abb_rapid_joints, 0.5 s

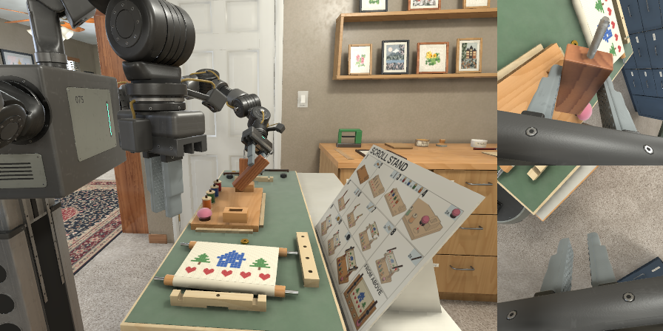R joints 147 54 -134 125 -79 29 -81, 400 -399 264, -1 0 -100, 79 -61 0, 18. L joints 107 34 -123 94 -16 38 -54, 561 91 190, -11 -77 -62, -67 -41 62, 39. Torso joints 713. Base. Camera 490 -741 399, 5 97 -24, 100 -6 -1
T_ROB_R: MoveAbsJ [147.4,54.4,-133.7,124.8,-78.8,28.5,-81.5], vmax, fine, tool0;
T_ROB_R: g_MoveTo 17.8;
T_ROB_L: MoveAbsJ [106.5,34.1,-122.9,93.7,-15.9,38.4,-54.1], vmax, fine, tool0;
T_ROB_L: g_MoveTo 39.0;
Set_torso [712.8];
Set_base [0.0,0.0,0.0];

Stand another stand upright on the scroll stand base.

T_ROB_R: MoveAbsJ [147.4,54.4,-133.6,124.8,-78.8,28.6,-81.5], vmax, fine, tool0;
T_ROB_L: MoveAbsJ [106.8,33.6,-125.7,98.7,-7.9,34.2,-71.3], vmax, fine, tool0;
T_ROB_L: g_MoveTo 29.1;
